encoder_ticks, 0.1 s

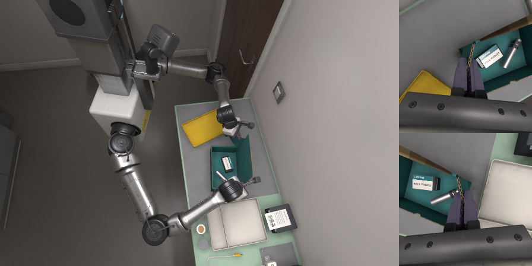R joints 70 57 -58 100 -99 75 1, 592 -306 201, 41 32 -85, 62 -79 0, 3. L joints 78 13 -71 99 -126 91 56, 559 -52 199, 48 -20 -86, -38 -92 0, 3. Torso joints 483. Base. Camera 370 -533 1220, 0 42 -91, 99 13 6
2849,2699,1384,3190,924,2900,2060,3,2932,2191,1244,3171,610,3084,2681,3,483,0,0,2048

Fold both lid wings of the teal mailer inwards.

2853,2695,1372,3241,832,2918,2267,4,2938,2146,1233,3149,565,3159,2828,4,483,0,0,2048
